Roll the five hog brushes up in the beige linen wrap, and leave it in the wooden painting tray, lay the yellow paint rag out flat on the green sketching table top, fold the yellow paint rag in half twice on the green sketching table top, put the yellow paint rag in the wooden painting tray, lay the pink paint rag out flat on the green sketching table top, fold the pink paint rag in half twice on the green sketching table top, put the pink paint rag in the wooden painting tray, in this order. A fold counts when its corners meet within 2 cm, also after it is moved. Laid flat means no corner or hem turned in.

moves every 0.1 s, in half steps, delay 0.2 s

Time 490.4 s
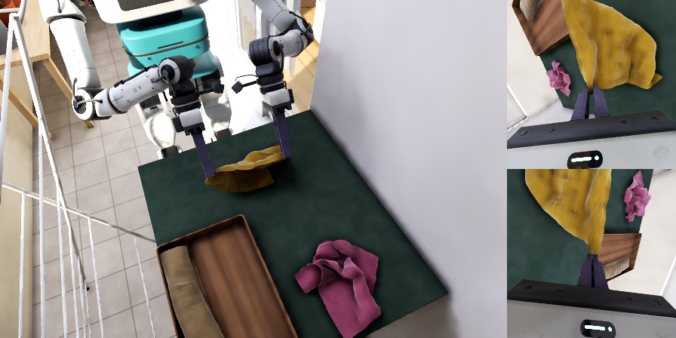C555 R467665363522581446522442422002e386644410 L518665378522581446482558580011e530641478

hold
L500500500
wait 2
R504486493490498497500 L505484496489498498500
R509470485481496496500 L511470493481496496500
R513460482480496495500 L517460491479494497500e503508518
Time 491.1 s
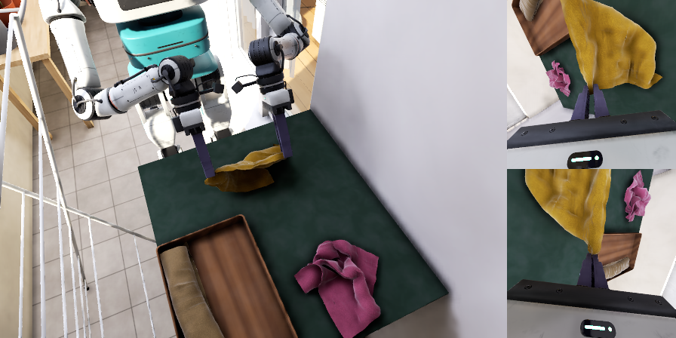C555 R467665363522581445522441422002e386644410 L518665378522581445482559579011e528643478

R515454479478496494500 L518456490479494497500e502508515
R513452478478498494500 L518452490477494496500
R514450480478498494500 L517450491477496496500
R514448480478496494500 L515450490477496496500
R511450481480496495500 L513450489480496495500
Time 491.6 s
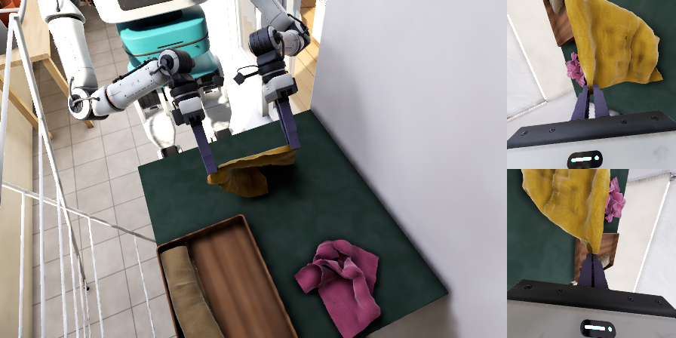C555 R471653357528567431521426437002e385642408 L523653376528567431481574564011e530645482

R507450481481498496500 L509450489483496497500
R506450482486500496500 L509448489486498496500
R506448482489500496500 L507446488486498496500
R505446484489500496500 L508446491488498497500
R502448485488500497500 L508446491488498497500
